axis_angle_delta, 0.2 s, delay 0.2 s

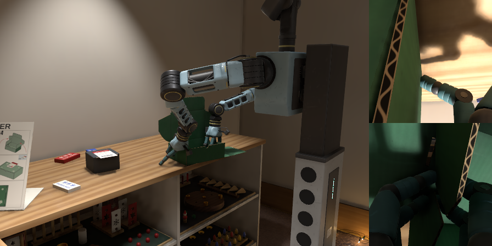R 467 -91 776, 0 12 -99, -5 99 12, 0, tips 18 1 127, 19 15 130, -19 8 127, -19 -9 127. L 529 135 774, 50 -9 -86, 20 98 1, 112, tips 18 85 120, 19 -95 112, -19 -29 134, -19 -7 119. Base. Camera -527 1220 1230, 66 -73 -18, -74 -67 0

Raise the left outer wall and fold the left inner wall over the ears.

right position: 0.1 0.0 -0.3; rotation: -0.79 0.53 0.30 0.4; thumb: 0.1 0.6 -0.3; index: 0.0 -1.1 -0.4; middle: 0.0 -0.9 -0.4; ring: 0.0 0.6 -0.2
left position: 0.4 0.5 -1.3; rotation: -0.35 -0.74 -0.58 2.4; thumb: 0.0 0.0 0.0; index: 0.0 0.0 -0.1; middle: 0.0 0.8 -0.1; ring: 0.0 -0.5 -0.3
base: 0.0 0.0 0.0
